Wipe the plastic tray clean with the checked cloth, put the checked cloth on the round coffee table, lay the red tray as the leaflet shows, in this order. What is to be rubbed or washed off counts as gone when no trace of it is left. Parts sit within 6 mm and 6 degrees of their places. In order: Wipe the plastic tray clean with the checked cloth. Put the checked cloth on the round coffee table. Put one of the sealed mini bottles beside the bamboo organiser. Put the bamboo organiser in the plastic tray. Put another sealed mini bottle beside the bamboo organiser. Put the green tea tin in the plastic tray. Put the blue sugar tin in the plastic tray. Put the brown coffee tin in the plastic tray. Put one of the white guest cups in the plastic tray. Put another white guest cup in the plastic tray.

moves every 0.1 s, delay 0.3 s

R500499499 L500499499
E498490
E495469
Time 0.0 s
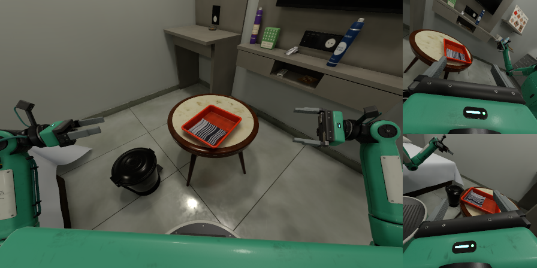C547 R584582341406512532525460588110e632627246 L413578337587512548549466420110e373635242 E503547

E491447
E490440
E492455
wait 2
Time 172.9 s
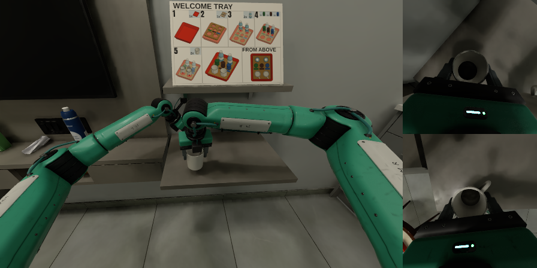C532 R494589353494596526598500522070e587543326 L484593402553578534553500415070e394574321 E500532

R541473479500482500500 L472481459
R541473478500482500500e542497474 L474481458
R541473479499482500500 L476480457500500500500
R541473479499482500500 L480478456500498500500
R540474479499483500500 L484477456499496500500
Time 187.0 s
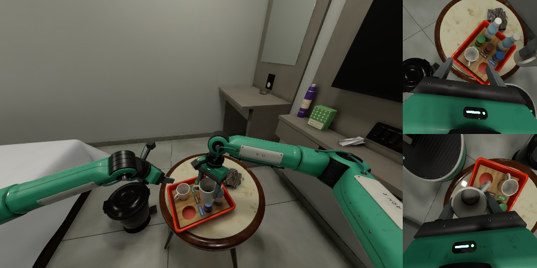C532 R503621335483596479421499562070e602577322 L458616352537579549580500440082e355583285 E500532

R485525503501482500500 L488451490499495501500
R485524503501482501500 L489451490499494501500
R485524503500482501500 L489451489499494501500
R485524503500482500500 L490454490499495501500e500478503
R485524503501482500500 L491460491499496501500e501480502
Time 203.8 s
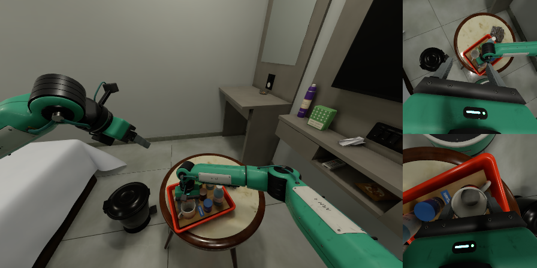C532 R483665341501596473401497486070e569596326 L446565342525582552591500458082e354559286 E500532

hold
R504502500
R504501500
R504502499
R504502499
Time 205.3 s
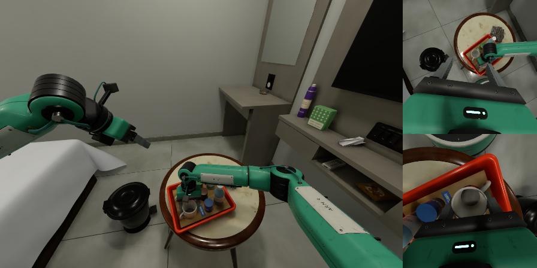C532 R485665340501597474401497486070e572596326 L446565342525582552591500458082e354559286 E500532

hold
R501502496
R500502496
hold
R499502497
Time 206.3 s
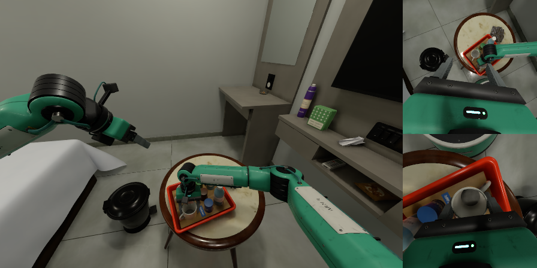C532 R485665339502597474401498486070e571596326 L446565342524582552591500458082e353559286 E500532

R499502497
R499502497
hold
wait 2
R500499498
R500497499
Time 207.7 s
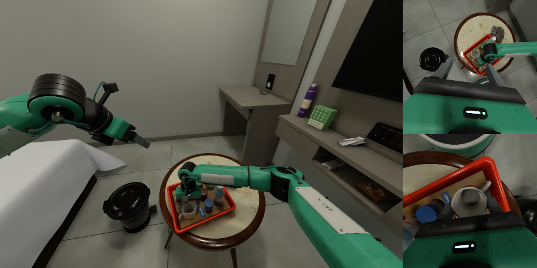C532 R484665339500596473401496488070e572596326 L446565342524582552591500458082e353559286 E500532

R500502500500497500512
hold
R501500499
R501499500
R500495504
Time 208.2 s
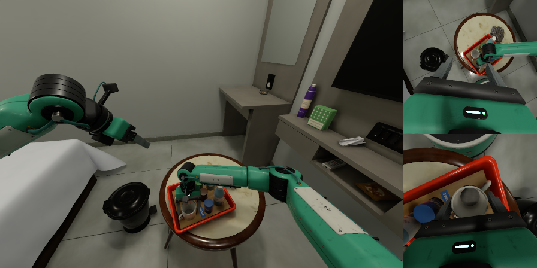C532 R484666339501596473401496484082e571597326 L446565342525582552591500458082e354559286 E500532

R499489509
R499482515500501501500
R500476519500503501500
R505474514499509501500
R510475506499514502500
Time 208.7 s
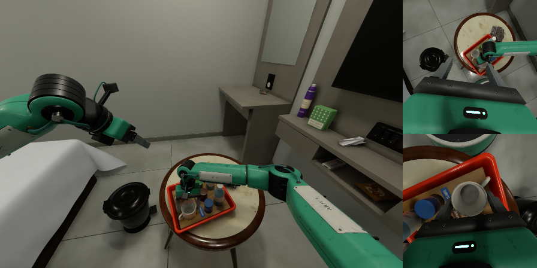C532 R484663342501596472401496484082e570595326 L446565342525582552591500458082e354559286 E500532

R514477501499517503500
R515478498499518503500
R515479496499518503500
R515479496498518503500
R515479497498518503500
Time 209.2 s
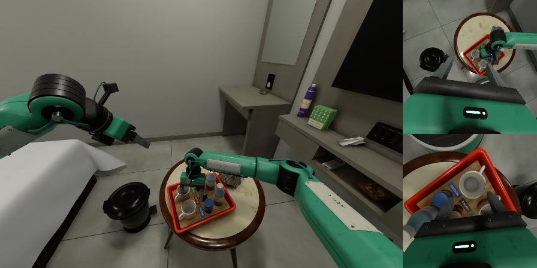C532 R488650347491596472401492507082e577590327 L446565342525582552591500458082e353559286 E500532

R515479498499518503500
R515479497499517503500
R515479497498517503500
R515479498498518503500
R515480498498518503500
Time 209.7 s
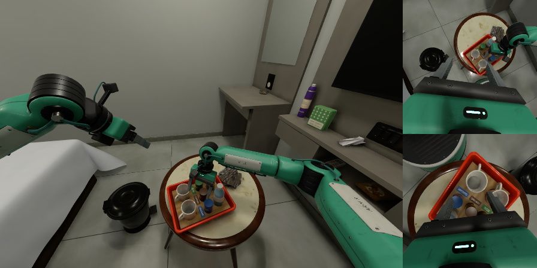C532 R496639346476594476409487540082e593588324 L446565342525582552591500458082e353559286 E500532

R516479498499518502500
R516479498499518502500
R515479498499518503500
R516479498498518503500
R516479498498518503500
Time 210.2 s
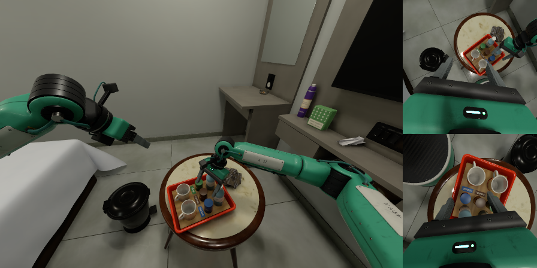C532 R504628345464592484429485569082e607585318 L446565342525582552591500458082e353559286 E500532

R516479498499517503500
R516479499499517503500
R516479499499518503500
R515479498498518503500
R516479498498518503500
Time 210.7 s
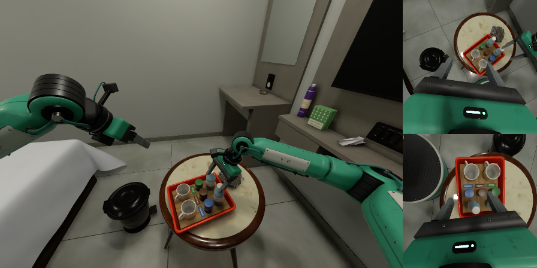C532 R512616344455589495457483589082e620581311 L446565342525582552591500458082e353559286 E500532

R517479499499518502500
R516479499499518502500e516487487
R516479499499517503500
R517479499499517503500
R517480498499518503500
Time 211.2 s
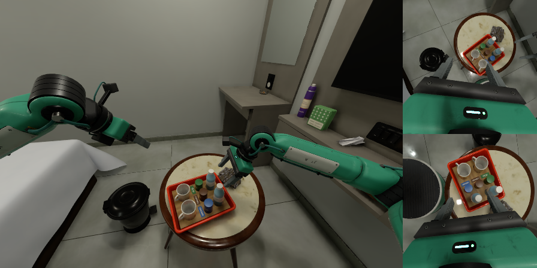C532 R521605344452587509491485598082e630577303 L445565342524582552591500458082e353559286 E500532

R517479498499518503500
R517479499498518503500
R517479499498518502500
R517479499499518502500
R517479499499518503500
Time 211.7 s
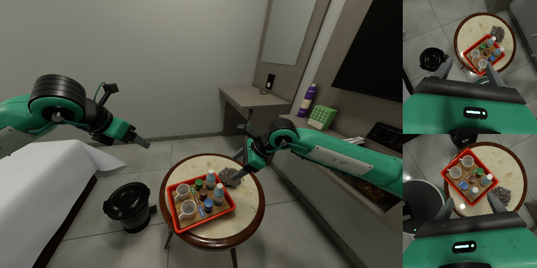C532 R530594344452584524525487596082e639571295 L445565342524582552591500458082e353559286 E500532

R517479498499518503500
R518479498499518502500
R518479498499518502500
R518479499499518503500
R518479499499517503500e505489491
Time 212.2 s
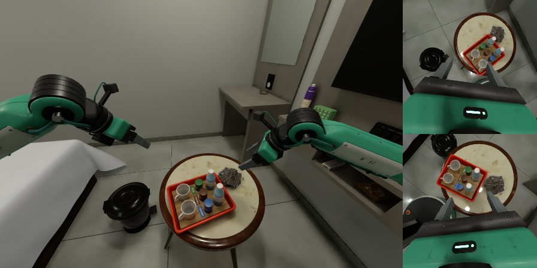C532 R540583343458583537557492582082e644566289 L445565342524582552591500458082e353559286 E500532

R518479498498517502500e504487493
R518479497498518502500
R517480498499518503500
R514485498499514502500
R510488499500510501500
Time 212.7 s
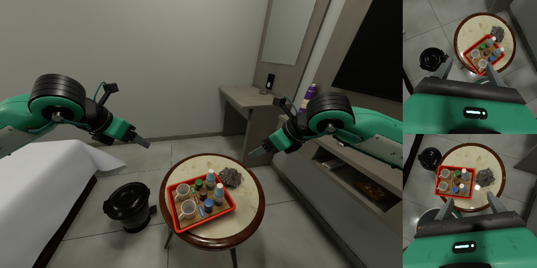C532 R550572343468582547581498559082e647560284 L445565342524582552591500458082e353559286 E500532

R505493499500505500500
hold
hold
hold
hold
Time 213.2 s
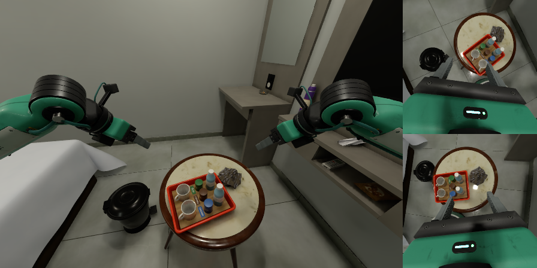C532 R555566342476582552591501542082e648557282 L445565342524582552591500458082e353559286 E500532

hold
R499500500
hold
hold
hold
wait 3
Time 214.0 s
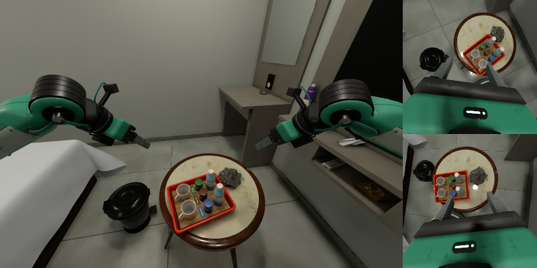C532 R555566342476582552591501542082e648557282 L445565342524582552591500458082e353559286 E500532

hold
hold
hold
hold
hold
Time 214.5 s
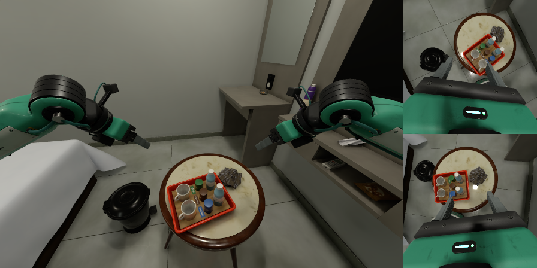C532 R555566342476582552591501542082e648557282 L445565342524582552591500458082e353559286 E500532

done
